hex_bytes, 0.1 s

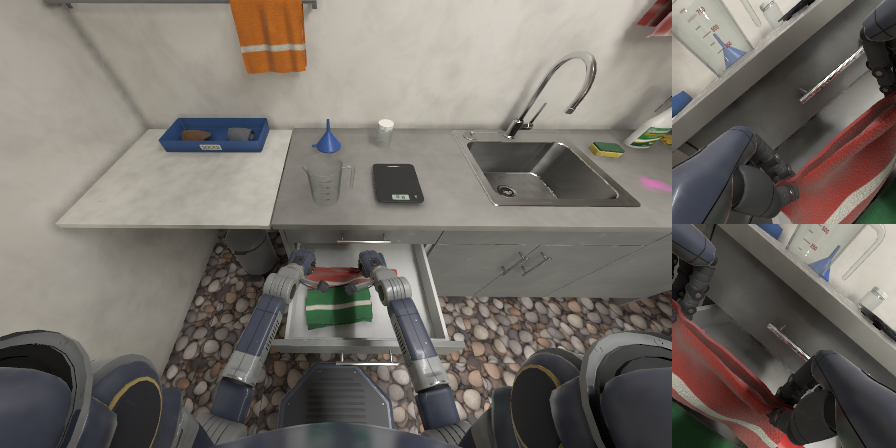R 93 721 362, -9 97 21, -17 -22 96, 2, tips 15 35 125, 21 52 126, 4 53 126, -13 47 121, -28 49 110. L -87 722 370, 9 97 21, -18 22 -96, 1, tips 16 -36 125, 21 -52 126, 5 -51 125, -12 -47 122, -28 -49 110. Base. Head 0 52. Camera 883, 0 79 62, 100 0 0

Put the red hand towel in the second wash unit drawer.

8097EF826800800800FFF8008008008008008008008008008008008008008008007FD80E8247F2803800FFF800800800800800800800800800800800800800800800800800800800800
